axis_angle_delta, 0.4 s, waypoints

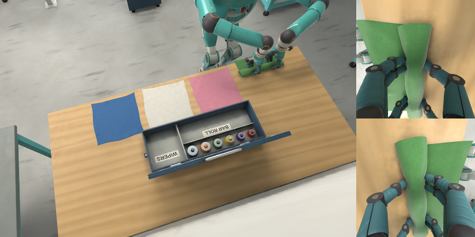R 552 -60 21, -1 -1 -100, -100 1 1, 36, tips 0 -27 146, 12 26 147, -12 26 147. L 551 66 21, 1 0 -100, 100 -2 1, 37, tips 0 27 145, 12 -27 146, -12 -27 147. Base. Camera 1204 -707 1180, -38 10 -92, 29 96 -2

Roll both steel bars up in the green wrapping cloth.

right position: 0.0 0.0 0.0; gripper: 1.5; thumb: 0.0 1.2 -0.3; index: 0.0 -0.9 -0.2; middle: 0.0 -1.0 -0.2
left position: 0.0 0.0 0.0; gripper: 1.5; thumb: 0.0 -1.2 -0.3; index: 0.0 0.9 -0.2; middle: 0.0 0.9 -0.2
